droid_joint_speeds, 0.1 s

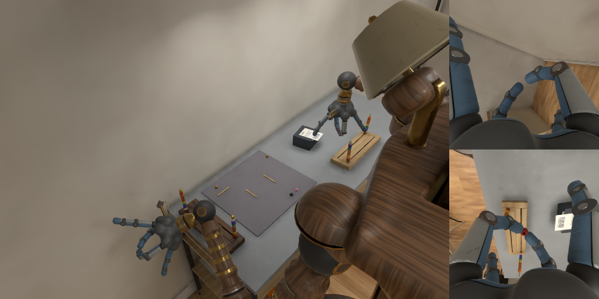R joints 95 83 -90 118 84 -94 68, 484 -566 1052, 0 0 -100, 71 -71 0, 12, tips 0 -16 162, 116 0 177, 0 15 162, -127 0 172. L joints 68 22 -75 123 -43 -97 127, 646 508 1067, 43 83 -36, 79 -54 -28, 12, tips 0 16 163, 144 0 159, 0 -16 163, -143 0 160. Torso joints 392. Base. Camera -98 653 2023, 60 -49 -63, -69 -72 -10

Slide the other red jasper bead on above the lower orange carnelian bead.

[0.14, 0.02, 0.00, -0.46, -0.01, 0.05, -0.59, 1.00, 0.000, 0.000, 0.000, 0.000, 0.000, 0.000, 0.000, 0.000, 0.000, 0.000, 0.000, 0.000, 0.01, -0.01, -0.01, -0.01, -0.01, 0.01, 0.01, 0.94, 0.000, 0.000, 0.000, 0.000, 0.000, 0.000, 0.000, 0.000, 0.000, 0.000, 0.000, 0.000, 0.006, 0.000, 0.000, 0.00]
